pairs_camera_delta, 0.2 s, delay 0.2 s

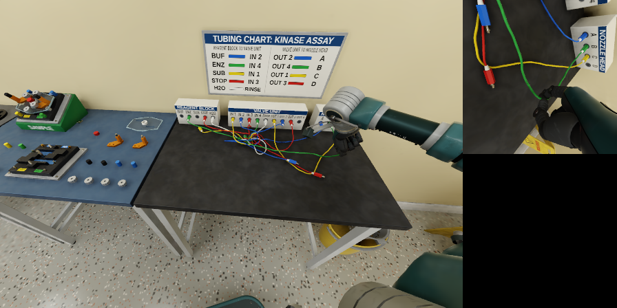R 399 15 562, 53 83 14, 23 -30 93, 0, tips 33 78 94, 29 110 121, 5 40 64, -10 37 59, -22 37 54. Base. Head -14 46. Camera 537, 0 -69 -72

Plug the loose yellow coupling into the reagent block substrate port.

position x=+10 y=+2 z=-2 thumb thumb_x=+0 thumb_y=+0 thumb_z=+1 index index_x=+0 index_y=-2 index_z=+1 ring ring_x=+0 ring_y=+0 ring_z=+1 little little_x=+0 little_y=+0 little_z=+0 | base forward=+0 left=+0 turn_left=+0.0 | head pan=-0.2 tilt=+0.0
